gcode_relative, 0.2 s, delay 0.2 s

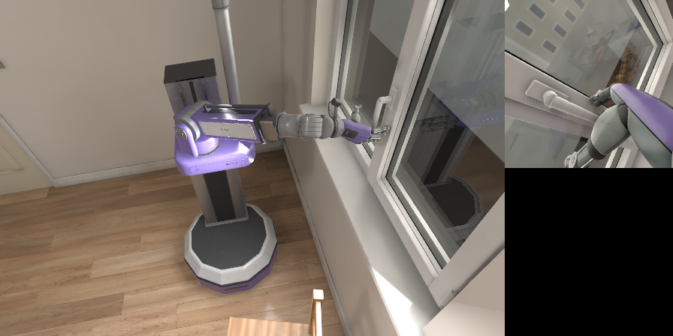R 335 595 1295, -64 76 -11, 75 58 -32, 93, tips 15 -10 122, 22 104 119, 4 105 123, -12 84 124, -28 102 98. Camera 1080 144 1944, -69 4 -72, 15 98 -9

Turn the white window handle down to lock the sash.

G91 G1 X18.6 Y-29.0 Z-0.9 A0.0 B0.0 C0.0 S93.0
M100 (ring) -1.4 21.0 -3.5
